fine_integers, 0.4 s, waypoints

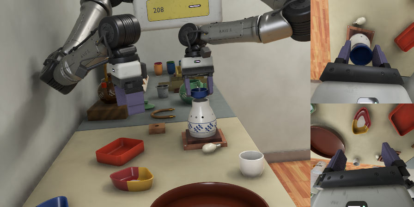R 514 -154 210, 1 2 -100, -94 -35 -1, 94. L 279 36 167, 38 0 -93, 2 -100 0, 56. Base. Camera 1337 -61 424, -97 -4 -26, -1 99 -10
51422,-15401,20953,-25620,17852,62,9400,27894,3554,16682,30805,267,6075,5558,0,0,0

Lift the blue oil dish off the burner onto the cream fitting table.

51446,-15419,20966,-25620,17852,59,9400,33050,-2403,16820,30235,-3173,6029,5400,5,3,0
